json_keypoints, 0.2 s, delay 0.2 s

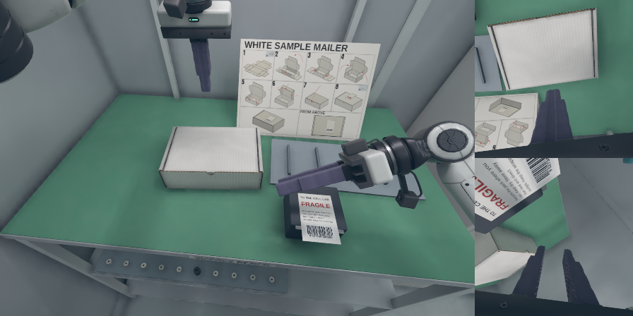R 393 -94 1018, -1 89 -45, -72 30 63, 30. L 626 75 1106, 11 0 -99, 2 100 0, 0. Base. Head 0 48. Camera 149 -1 1371, 67 0 -74, 0 -100 0
{"right": {"points": [394.1, -201.5, 1071.4, 410.6, -101.7, 1002.0, 374.5, -86.5, 1033.6]}, "left": {"points": [612.9, 75.7, 1225.6, 626.7, 85.2, 1106.4, 626.3, 65.2, 1106.4]}, "base": [0.0, 0.0, 0.000], "head": [-0.001, 0.836]}

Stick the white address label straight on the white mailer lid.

{"right": {"points": [324.6, -285.8, 1050.3, 335.0, -176.8, 995.1, 317.9, -163.7, 1040.6]}, "left": {"points": [612.5, 75.2, 1226.5, 625.6, 84.6, 1107.1, 625.2, 64.6, 1107.2]}, "base": [0.1, 0.0, 0.000]}
